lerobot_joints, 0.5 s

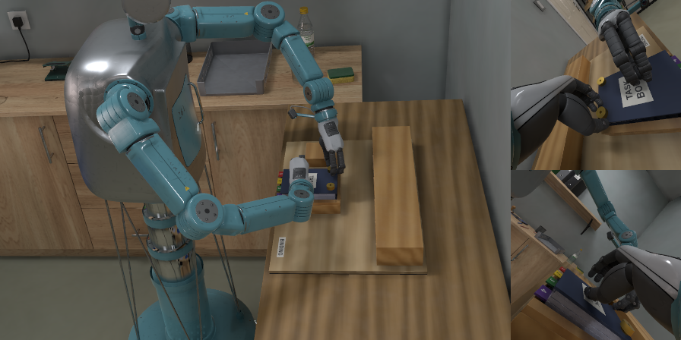R joints 41 30 -62 75 140 -51 -103, 421 -5 941, 0 71 -70, 0 70 71, 20, tips 15 30 124, 24 64 126, 6 65 125. L joints 87 24 -114 81 94 -26 -9, 511 42 933, 1 0 -100, -44 90 0, 27, tips 16 -25 124, 25 -68 125, 6 -66 125. Torso joints 402. Base. Camera 599 -1634 2138, -15 80 -58, 99 11 -10
{"right_j1.pos": 40.8, "right_j2.pos": 29.7, "right_j3.pos": -62.4, "right_j4.pos": 74.6, "right_j5.pos": 140.2, "right_j6.pos": -50.6, "right_j7.pos": -102.6, "right_grip.pos": 21, "right_thumb_x.pos": 15.2, "right_thumb_y.pos": 29.9, "right_thumb_z.pos": 123.8, "right_index_x.pos": 24.2, "right_index_y.pos": 64.4, "right_index_z.pos": 125.7, "right_middle_x.pos": 6.2, "right_middle_y.pos": 65.1, "right_middle_z.pos": 125.3, "left_j1.pos": 87.1, "left_j2.pos": 23.7, "left_j3.pos": -114.3, "left_j4.pos": 80.9, "left_j5.pos": 93.8, "left_j6.pos": -25.7, "left_j7.pos": -9.3, "left_grip.pos": 28, "left_thumb_x.pos": 15.7, "left_thumb_y.pos": -25.2, "left_thumb_z.pos": 124.1, "left_index_x.pos": 24.9, "left_index_y.pos": -68.1, "left_index_z.pos": 124.9, "left_middle_x.pos": 5.8, "left_middle_y.pos": -66.4, "left_middle_z.pos": 124.9, "t1.pos": 401.6, "forward.pos": 0.0, "left.pos": 0.0, "turn_left.pos": 0.0}

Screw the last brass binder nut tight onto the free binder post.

{"right_j1.pos": 40.5, "right_j2.pos": 29.3, "right_j3.pos": -62.5, "right_j4.pos": 73.4, "right_j5.pos": 140.0, "right_j6.pos": -50.9, "right_j7.pos": -103.3, "right_grip.pos": 43, "right_thumb_x.pos": 12.2, "right_thumb_y.pos": 8.9, "right_thumb_z.pos": 125.8, "right_index_x.pos": 24.2, "right_index_y.pos": 64.3, "right_index_z.pos": 125.7, "right_middle_x.pos": 6.2, "right_middle_y.pos": 65.1, "right_middle_z.pos": 125.3, "left_j1.pos": 85.5, "left_j2.pos": 25.1, "left_j3.pos": -112.2, "left_j4.pos": 88.1, "left_j5.pos": 59.5, "left_j6.pos": -30.8, "left_j7.pos": 36.4, "left_grip.pos": 8, "left_thumb_x.pos": 16.1, "left_thumb_y.pos": -39.1, "left_thumb_z.pos": 121.8, "left_index_x.pos": 22.7, "left_index_y.pos": -56.5, "left_index_z.pos": 124.3, "left_middle_x.pos": 5.8, "left_middle_y.pos": -55.4, "left_middle_z.pos": 123.5, "t1.pos": 401.8, "forward.pos": 0.0, "left.pos": 0.1, "turn_left.pos": 0.0}
